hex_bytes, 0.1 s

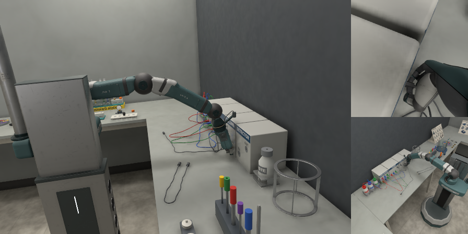R 238 553 1145, 29 74 61, 4 63 -78, 1, tips 14 36 105, 19 57 108, 7 45 63. Base. Camera 588, -2 30 95, 100 8 0

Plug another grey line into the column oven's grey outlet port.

7F7807803800800800FFF7F17D382B7F582F82D800800800800800800
